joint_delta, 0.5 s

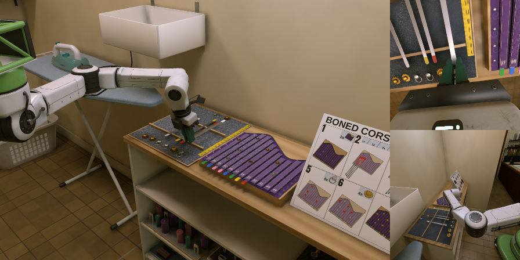R joints -11 86 90 85 -75 -81 125, 811 -313 68, 22 -9 -97, -37 -93 0, 10. Torso joints 327. Base. Camera -269 -798 752, 81 34 -48, 38 -93 -3

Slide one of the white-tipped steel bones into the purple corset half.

R519499498538511487443490 B500500500
